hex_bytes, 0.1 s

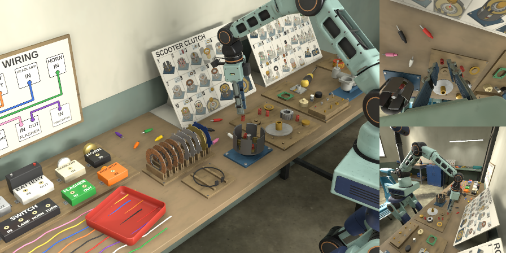R 168 890 1553, 16 99 -5, 30 0 95, 28. Base. Camera 1778, -1 53 85, 100 2 0

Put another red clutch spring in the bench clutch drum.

8107F685C800800800CB1800800800
